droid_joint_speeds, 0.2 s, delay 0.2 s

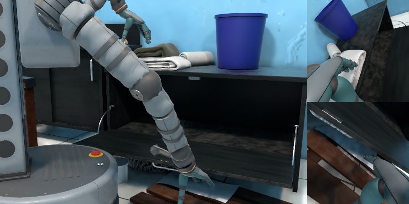R joints 48 15 -118 39 -139 -1 -132, 448 -97 87, -4 -1 -100, 81 59 -3, 96, tips 15 -12 123, 26 138 104, 4 153 102, -18 145 98, -37 121 88. L joints 24 84 8 115 83 -87 24, 394 353 605, 0 0 -100, -100 0 0, 96, tips 15 12 123, 21 -106 124, 4 -106 125, -13 -107 122, -28 -104 102. Torso joints 241. Camera 27 -960 602, 32 93 -19, 95 -32 0

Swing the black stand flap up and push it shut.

[-0.04, 0.02, 0.13, 0.00, -0.06, 0.03, -0.08, 0.00, 0.000, 0.000, 0.000, 0.005, 0.012, -0.013, 0.000, 0.000, 0.000, 0.000, 0.000, 0.000, -0.001, 0.004, -0.005, 0.00, 0.00, 0.00, 0.00, 0.00, 0.00, 0.00, 0.00, 0.000, 0.000, 0.000, 0.000, 0.000, 0.000, 0.000, 0.000, 0.000, 0.000, 0.000, 0.000, 0.000, 0.000, 0.000, 0.000]
